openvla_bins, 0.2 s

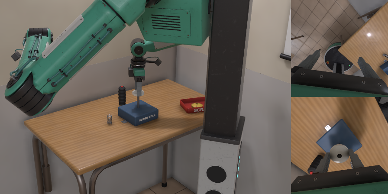R -34 -28 1861, -1 91 41, 14 40 -90, 54. L -351 -3 1414, -1 91 41, 31 -38 87, 110. Base. Camera 869, 1 -91 -41

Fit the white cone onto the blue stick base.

128 135 131 128 128 128 118 128 128 128 128 128 128 255 128 128 128
